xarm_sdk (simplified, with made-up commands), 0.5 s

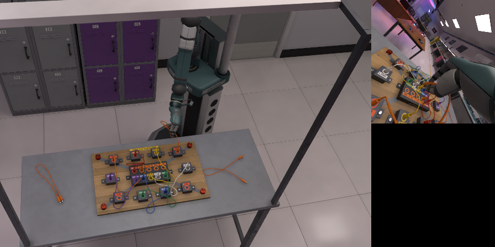R 432 325 214, 38 15 -91, 59 72 37, 1, tips 16 36 124, 16 58 125, 7 45 63. Base. Camera 1314 1243 1846, -46 -44 -77, -76 64 10
arm.set_servo_cartesian([432.2, 324.8, 214.1, 158.1, 10.8, 136.7])
arm.set_gripper_position(5)
arm.move_thumb(16.3, 36.1, 123.9)
arm.move_index(16.0, 58.0, 125.1)
arm.move_middle(6.6, 45.3, 62.8)
base.move(0.0, 0.0, 0.0)

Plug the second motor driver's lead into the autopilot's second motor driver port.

arm.set_servo_cartesian([488.9, 252.1, 181.0, 165.3, 28.1, 141.6])
arm.set_gripper_position(0)
arm.move_thumb(17.2, 47.9, 120.0)
arm.move_index(17.9, 46.1, 121.1)
arm.move_middle(6.6, 45.4, 62.7)
